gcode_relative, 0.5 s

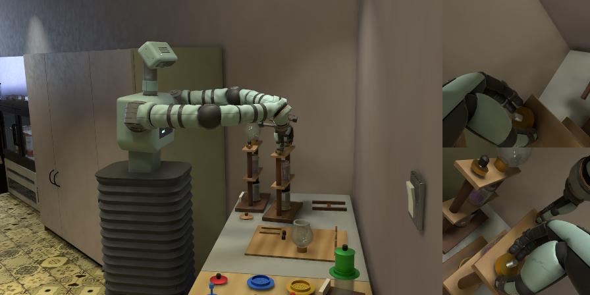R 582 -40 302, 0 0 -100, 1 100 0, 34, tips 13 16 104, 18 62 105, 3 62 105. L 608 127 300, 0 0 -100, -26 -97 0, 34, tips 13 -16 104, 18 -63 105, 3 -62 105. Base. Camera 736 -1928 697, -20 96 -20, 98 20 -3

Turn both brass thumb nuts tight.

T1 G91 G1 X-1.3 Y0.3 Z-6.2 A0.0 B0.0 C0.0 S33.3
T2 G91 G1 X-1.0 Y1.0 Z-0.7 A0.1 B0.1 C-1.6 S18.9
T2 M100 (thumb) 0.3 -0.4 0.2
T2 M100 (index) 0.0 10.8 0.0
T2 M100 (middle) 0.0 8.1 0.1
